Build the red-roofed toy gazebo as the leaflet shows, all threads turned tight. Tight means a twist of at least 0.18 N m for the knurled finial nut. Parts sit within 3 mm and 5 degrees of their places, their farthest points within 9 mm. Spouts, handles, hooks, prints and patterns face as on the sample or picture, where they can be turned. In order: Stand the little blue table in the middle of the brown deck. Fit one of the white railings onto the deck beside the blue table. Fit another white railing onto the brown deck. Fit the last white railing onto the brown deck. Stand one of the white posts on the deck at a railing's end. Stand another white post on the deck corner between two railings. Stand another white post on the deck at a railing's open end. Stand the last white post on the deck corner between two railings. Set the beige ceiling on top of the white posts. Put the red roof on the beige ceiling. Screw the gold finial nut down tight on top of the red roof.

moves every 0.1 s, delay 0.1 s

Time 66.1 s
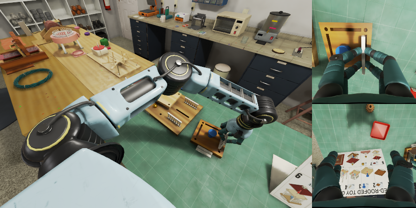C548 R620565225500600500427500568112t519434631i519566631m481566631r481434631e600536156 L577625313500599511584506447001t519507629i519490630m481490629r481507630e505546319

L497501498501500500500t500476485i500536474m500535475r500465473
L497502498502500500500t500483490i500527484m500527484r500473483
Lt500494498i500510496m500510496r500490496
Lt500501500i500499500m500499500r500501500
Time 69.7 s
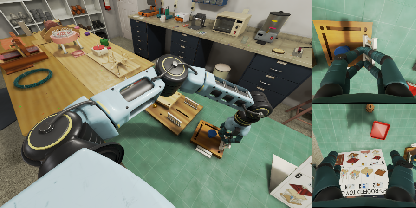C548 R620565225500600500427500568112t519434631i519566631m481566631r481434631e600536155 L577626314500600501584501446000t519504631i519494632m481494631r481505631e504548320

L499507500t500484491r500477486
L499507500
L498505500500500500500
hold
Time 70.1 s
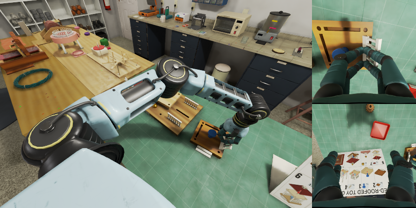C548 R620565225500600500427500568112t519434631i519566631m481566631r481434631e600536155 L577628314500600501584501446000t519504631i519494632m481494631r481505631e504550320

hold
L499499500
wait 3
Rt500512500i500488500m500488500r500512500 L498490500
L498479500t500485492r500478487
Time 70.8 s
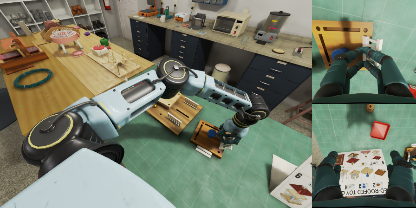C548 R620565225500600500427500568112t519434631i519566631m481566631r481434631e600536155 L577629314500600501584501446000t519504631i519494632m481494631r481505631e504550320

Rt500511500i500489500m500489500r500511500 L498469500t500492495i500516490m500514492r500486492
Rt500510499i500490499m500490499r500510499 L495467501500498500500t500506499i500499497m500498498r500503498
Rt500511500i500489500m500489500r500511500 L487474505499492500500t500515500i500486499m500486500r500515500
R498500501t500511500i500489500m500489500r500511500 L477483510499485500500t500515501i500485501m500485501r500516501
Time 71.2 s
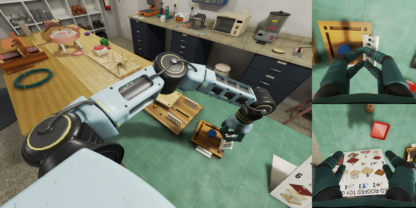C548 R620565225500600500427500568089t519448631i519553631m481553631r481447631e600536155 L577620314500600501585501447000t519506630i519494631m481494630r481505631e503545321

R495505509501500501500t500512500i500489500m500489500r500511500 L470492515500480500500t500511501i500487501r500513501
R491511519501499502500t500512500i500489500m500489500r500511500 L466497517500478500500
R486519531503498504500t500512500i500489500m500489500r500511500 L465500518500477501500i500497500
R482525541504497506500t500512500i500489500m500489500r500511500 L464501518500476501500e471491516
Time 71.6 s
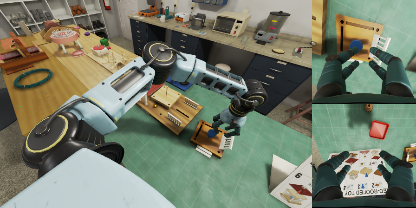C548 R619567227499600501426499568061t519463631i519540631m481540631r481460631e600535157 L568616318500600501594500465024t519520631i519480631m481480631r481520631e495541327

R480530548505497507500t500511500i500488500m500488500r500512500e511489528 L465501518500476500500e471491514
R478532551505497507500t500505500i500489500m500489500r500511500 L465501518500476500500e470491513
R478533552506497507500t500504500i500494500m500494500r500506500 L464500518500476500500
R477533553506497508500i500498499m500498499r500502499 L464500518500476501500
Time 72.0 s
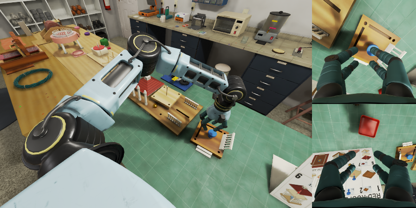C548 R613577242492600504425491565036t519475631i519528632m481528632r481472632e603531165 L557617324500600501600500493025t519521631i519479631m481479631r481521631e484538332

R478533553506497508500t500506499i500493498m500493498r500507498 L464500517500476500500
R477533553506497507500t500501500i500498500m500498500r500502500 L465501517500476500500
R477533553507497507500i500499500m500499500 L465501517500476500500
R477533553507497507500 L465501517499477501500
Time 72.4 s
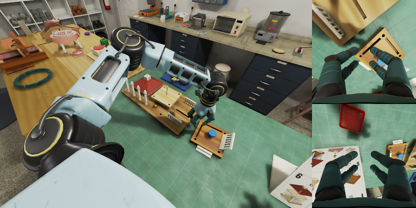C548 R605588261482598509423481561026t519479631i519522630m481522630r481478630e607528180 L545617330501600501598499522025t519521631i519479631m481479631r481521631e472536336

R478533553507497507500 L465500517499477500500
R479533553507497507500t500499500 L465500517500476500500
R478534553507497507500e499515550 L465501517500476500500
R478534553507498507500e496518551 L467501516500477501500
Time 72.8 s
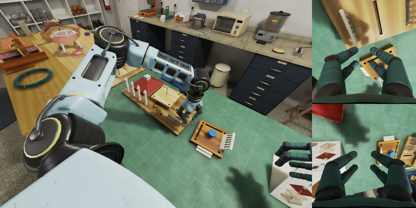C548 R598599279473595514423470557029t519478631i519523631m481523631r481477631e609531196 L533617336501600500588499548025t519521631i519479631m481479631r481521631e460536338

R479533552507498507500e494524549 L470502514500480501500
R480532550507498506500 L475503512500483501500
R482529543506498505500 L482507508500488500500e485511501
R485527535505498504500 L490511504500493500500
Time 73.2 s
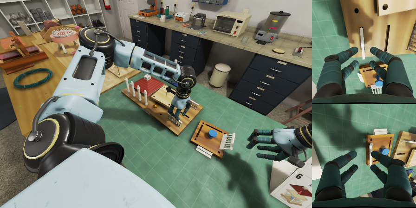C548 R591611297465592519425460552030t519477631i519523631m481523631r481477631e607539212 L523618341500600501573499568025t519521631i519479631m481479631r481521631e451536338

R490523523504499503500 L495510501
R495520512
R498512504
hold
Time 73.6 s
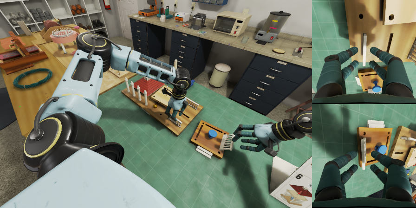C548 R586620307460589522425455549030t519477631i519523631m481523631r481477631e604546221 L520622342500600500568500573025t519521631i519479631m481479631r481521631e448540338

R500501499
hold
hold
L500500499
hold
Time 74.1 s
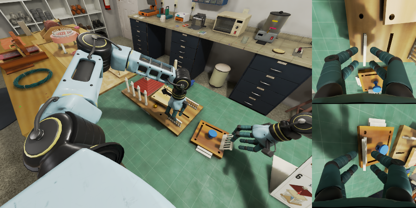C548 R586622307461589523425455549030t519477631i519523631m481523631r481477631e604547222 L520622342500600500569500573025t519521631i519479631m481479631r481521631e448540338

L501500498
L501500498
hold
hold
hold
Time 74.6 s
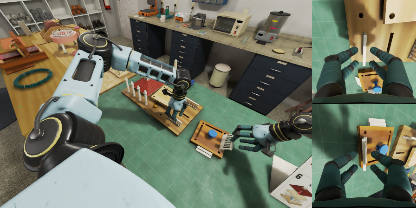C548 R586622307461589523425455549030t519477631i519523631m481523631r481477631e604547222 L521622342500600500569500573025t519521631i519479631m481479631r481521631e449540338

R496505500501500500500
R493511501502499499500
R492513502
R494511502
R496507500
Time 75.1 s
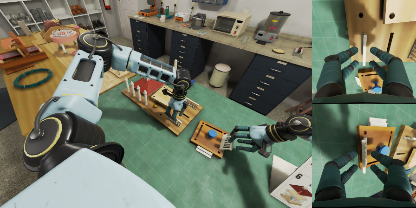C548 R585624308461589524425454548030t519477631i519523631m481523631r481477631e603549223 L521622342500600500569500573025t519521631i519479631m481479631r481521631e449540338

hold
hold
Rt500505500i500495500m500495500r500506500
hold
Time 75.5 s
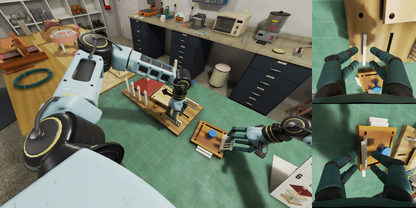C548 R584626308461589524425454547030t519477631i519523631m481523631r481477631e603550223 L521622342500600500569500573025t519521631i519479631m481479631r481521631e449540338

Rt500505500r500506500
Rt500506500i500495500m500495500r500506500
Rt500505500i500495500m500495500r500506500
Rt500505500r500506500
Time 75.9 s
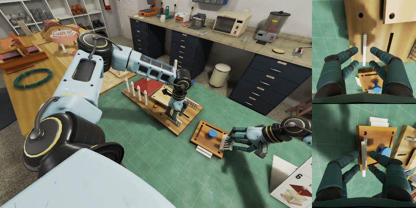C548 R584626308461589524425454547019t519483631i519518631m481518631r481483631e603550223 L521622342500600500569500573025t519521631i519479631m481479631r481521631e449540338

Rt500506500i500495500m500495500r500506500
Rt500505500i500495500m500495500r500506500
Rt500506500r500506500
Rt500506500i500495500m500495500r500504500
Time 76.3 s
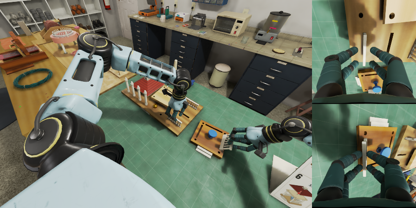C548 R584626308461589524425454547007t519490631i519513631m481513631r481490632e603550223 L521622342500600500569500573025t519521631i519479631m481479631r481521631e449540338

Rt500504498i500494498m500494498r500507497
Rt500509495i500485493m500485493r500515492
Rt500514491i500476487m500477487r500523486
Rt500515492i500476487m500476487r500523486
